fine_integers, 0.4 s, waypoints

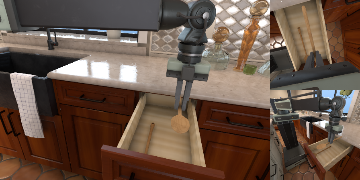R 814 247 954, -1 0 -100, 100 0 -1, 10. Camera 771 -211 1201, -20 88 -42, 97 24 4
81351,24710,95397,-22188,-22167,64,980

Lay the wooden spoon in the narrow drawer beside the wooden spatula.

81606,24102,86385,-22213,-22192,86,0
